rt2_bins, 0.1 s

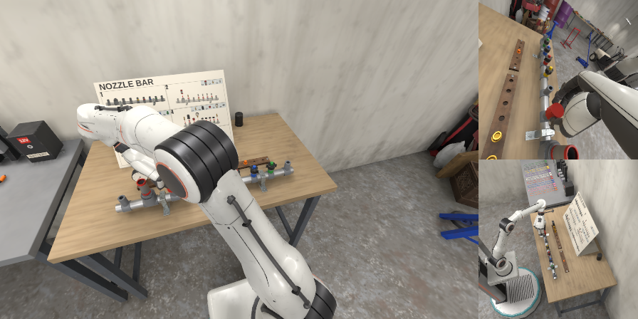R 524 248 126, 1 -1 -100, -47 -88 0, 32, tips 20 39 176, 34 93 178, 8 93 177, -15 61 79, -31 60 72. Base. Camera 20 136 680, 69 -20 -70, -28 -96 0

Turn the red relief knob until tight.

0 128 128 128 128 128 88 222 128 128 128 128 128 128 128 128 128 128 128 128 128 128 128 128 128 128
